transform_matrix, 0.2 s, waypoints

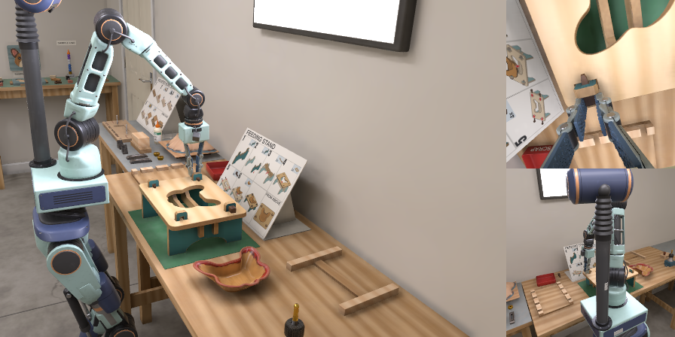R 421 -28 147, 5 9 -100, -100 -4 -5, 17. Base. Camera -117 -1569 768, 42 84 -35, 90 -44 4
matrix: 0.040 -0.998 0.046 0.421 -0.996 -0.036 0.086 -0.028 -0.084 -0.050 -0.995 0.147; gripper: 0.017
base: 0.000 0.000 0.000

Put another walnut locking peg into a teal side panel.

matrix: 0.039 -0.998 0.046 0.421 -0.996 -0.035 0.085 -0.028 -0.083 -0.049 -0.995 0.147; gripper: 0.038
